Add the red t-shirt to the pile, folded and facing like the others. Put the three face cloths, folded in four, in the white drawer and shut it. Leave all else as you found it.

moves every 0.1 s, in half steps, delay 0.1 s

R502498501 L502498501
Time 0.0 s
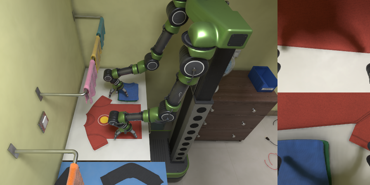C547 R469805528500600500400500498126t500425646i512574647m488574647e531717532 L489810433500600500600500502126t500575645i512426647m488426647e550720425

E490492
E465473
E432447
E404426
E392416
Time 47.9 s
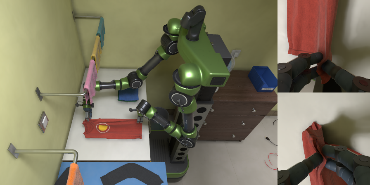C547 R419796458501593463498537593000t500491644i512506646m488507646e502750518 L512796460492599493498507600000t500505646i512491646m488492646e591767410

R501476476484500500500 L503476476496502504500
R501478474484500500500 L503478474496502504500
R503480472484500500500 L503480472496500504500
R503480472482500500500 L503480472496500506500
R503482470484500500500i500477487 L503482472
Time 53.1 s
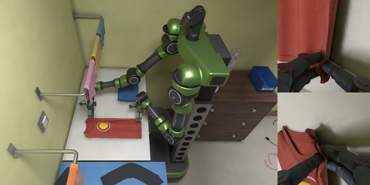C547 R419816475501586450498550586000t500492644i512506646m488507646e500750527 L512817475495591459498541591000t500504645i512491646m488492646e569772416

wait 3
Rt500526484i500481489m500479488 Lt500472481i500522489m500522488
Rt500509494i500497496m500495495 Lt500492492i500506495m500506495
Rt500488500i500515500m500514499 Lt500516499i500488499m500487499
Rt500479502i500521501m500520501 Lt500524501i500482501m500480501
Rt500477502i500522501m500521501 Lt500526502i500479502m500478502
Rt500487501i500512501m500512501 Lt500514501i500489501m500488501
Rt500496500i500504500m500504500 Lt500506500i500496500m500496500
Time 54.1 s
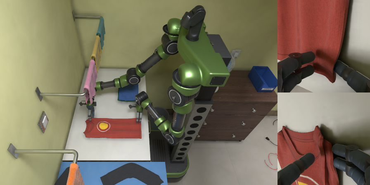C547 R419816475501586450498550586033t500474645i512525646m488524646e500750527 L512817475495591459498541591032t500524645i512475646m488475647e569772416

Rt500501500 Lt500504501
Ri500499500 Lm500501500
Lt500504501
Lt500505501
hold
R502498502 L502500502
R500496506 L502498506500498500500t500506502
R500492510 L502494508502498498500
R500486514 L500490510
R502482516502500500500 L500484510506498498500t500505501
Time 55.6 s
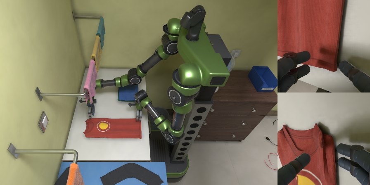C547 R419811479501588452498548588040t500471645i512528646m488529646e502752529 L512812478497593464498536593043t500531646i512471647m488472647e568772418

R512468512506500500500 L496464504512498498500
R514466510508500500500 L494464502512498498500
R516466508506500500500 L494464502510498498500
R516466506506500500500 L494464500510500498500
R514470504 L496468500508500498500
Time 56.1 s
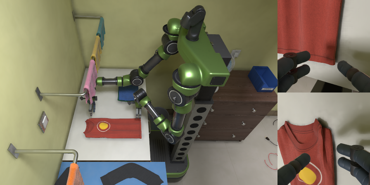C547 R421805482501590457498543590040t500471645i512528646m488529646e507755529 L510805479500596472497528596041t500530646i512471647m488472647e568772419

R512476502504500500500 L496474500506500498500
R508484500 L498482500
R506490500 L500490500502500500500
hold
hold
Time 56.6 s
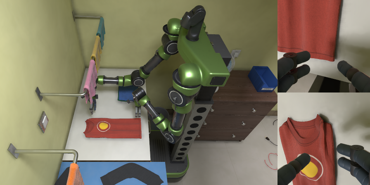C547 R423801482501591459498541591040t500471645i512528646m488529646e508756529 L509801479501597476498524597041t500530646i512471647m488472647e568772419

hold
E498500
E486496
E461489
E429480
E397471
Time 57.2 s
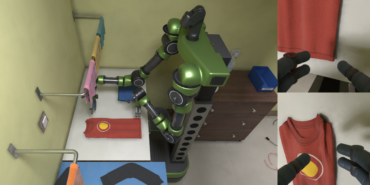C547 R423801482501591459498541591040t500471645i512528646m488529646e508756529 L510801479501597476497524597041t500530646i512471647m488472647e568772419

E371463
E352458
E343455
E344455
E356459
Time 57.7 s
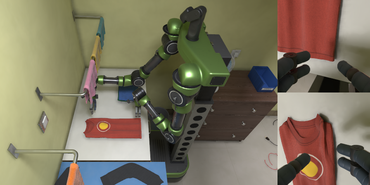C547 R423801482501591459498541591040t500471645i512528646m488529646e508756529 L510801479501597476497524597041t500530646i512471647m488472647e568772419

E376465
E405473
E439482
hold
hold
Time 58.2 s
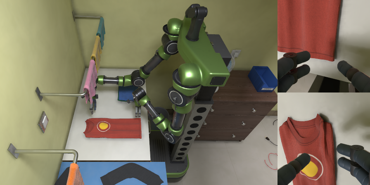C547 R423801482501591459498541591040t500471645i512528646m488529646e508756529 L510801479501597476497524597041t500530646i512471647m488472647e568772419

hold
hold
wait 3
E509503
E531508
E562516
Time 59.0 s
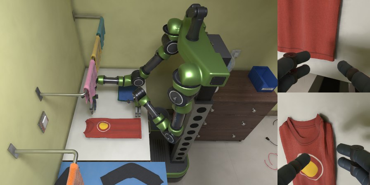C547 R423801482501591459498541591040t500471645i512528646m488529646e508756529 L510801479501597476497524597041t500530646i512471647m488472647e568772419

E595525
E623532
E643537
E654540
E654540
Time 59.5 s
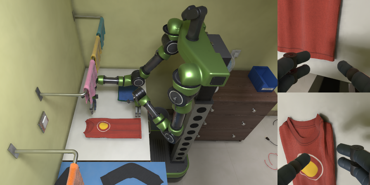C547 R423801482501591459498541591040t500471645i512528646m488529646e508756529 L510801479501597476497524597041t500530646i512471647m488472647e568772419

E644538
E625532
E596525
E562516
hold
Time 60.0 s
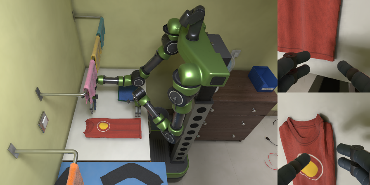C547 R423801482501591459498541591040t500471645i512528646m488529646e508756529 L510801479501597476497524597041t500530646i512471647m488472647e568772419

hold
hold
hold
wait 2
R506498500502496502500t500498500i500502500m500502500 L495500492502496500500t500501500i500499500m500498500
R512498499504492502500t500491500i500509500m500508500 L491500485502492500500t500508500i500492500m500491500
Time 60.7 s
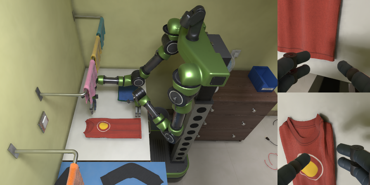C547 R423801482501591459498541591041t500471645i512528646m488529646e508756529 L509801479501597476497524597041t500530646i512471647m488472647e568772419

R522500500508488503500 L482500471504484502500
R532500500510482505500m500506500 L475500462506480504500
R540502499513478507500 L466502450508474503500t500503500i500497500
R546502499515474507500 L462504445510470505500
R550502498517472507500 L457504439510466505500
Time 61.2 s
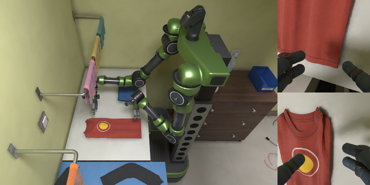C547 R428801482502594465487535593057t500462645i512536646m488536646e511758528 L505801472502598480485520597057t500538646i512464647m488463647e572772418

R550502498517470507500 L457504437510466505500
R550502500517470507500 L457504437510466505500
R552502500517470507500 L457502437510466505500
R550502500517470507500 L457502437510466505500
R550502500517470507500 L457504437510466505500
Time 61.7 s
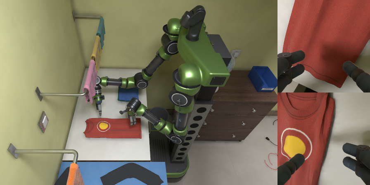C547 R438802482503597477466523591057t500462645i512537646m488537646e516761526 L495802460503599489462512592057t500538646i512464647m488463647e576771418

R552504498517470507500 L457504437510466505500
R550502500517472509500 L457504439510466505500
R548502498517474507500 L460502443510468505500
R542502499515476507500 L464502449508472505500
R534502499510480505500 L471502460506478506500
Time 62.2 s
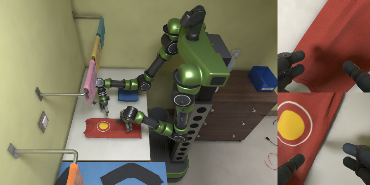C547 R447803482501599487449511585057t500462645i512537646m488537646e520763524 L487803449502600497443504582058t500538646i512464647m488463647e578771421

R526502500508486503500 L480502469504484504500
R516500501 L489500483502490502500
R508498501502496500500
hold
hold
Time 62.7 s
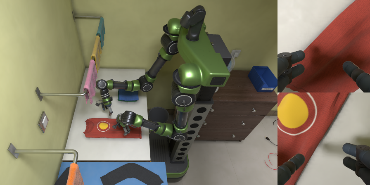C547 R452803482500600493441505581057t500462645i512537646m488537646e523764524 L483803443500600500434500575058t500538646i512464647m488463647e577771422

hold
R502500500 L502500500
hold
Re502490500 Le502488500
Re502480500 Le504480500
Re504472500 Le506470500
Re504466500 L502502502e508464499
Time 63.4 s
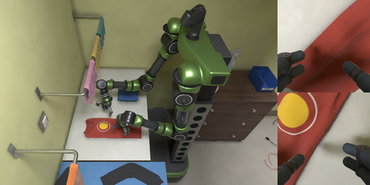C547 R452803482500600493441506580057t500462645i512537646m488537646e523763524 L483803443500600500434500575058t500538646i512464647m488463647e577770422

Re504462502 Le508458499
Re504456502 Le508452499
Re504452500 Le508448499
Re502448500 Le508446499
Re502446500 L502500500e506444500
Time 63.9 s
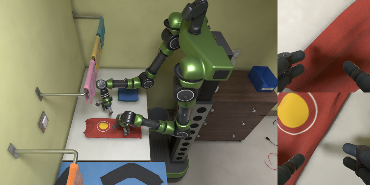C547 R452803482500600493441506580057t500462645i512537646m488537646e524755524 L483803443501600500434500575058t500538646i512464647m488463647e579762422

Re500444500 Le506444500
Re500444500 Le504444500
Re498444498 Le502444500
Re496444498 Le500444500
Re494442498 L502498500e500446500
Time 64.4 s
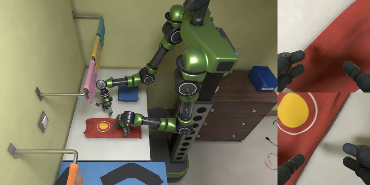C547 R452803482500600493441506580057t500462645i512537646m488537646e524744524 L483803443501600500434500575058t500538646i512464647m488463647e580750422

Re494446498 Le498450500
Re494452498 Le498456500
Re494460498 Le498464500
Re494468498 Le498472500
R502496500 L502496500
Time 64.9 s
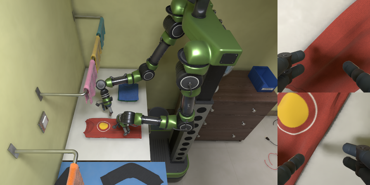C547 R452803482500600493441506580057t500462645i512537646m488537646e523734524 L483803443500600500434500575058t500538646i512464647m488463647e580740422

hold
hold
hold
R504498500502496500500 L500500500500498500500
R506500500502490500500 L496500500500496500500
R510502497502482502500 L492502501500492500500
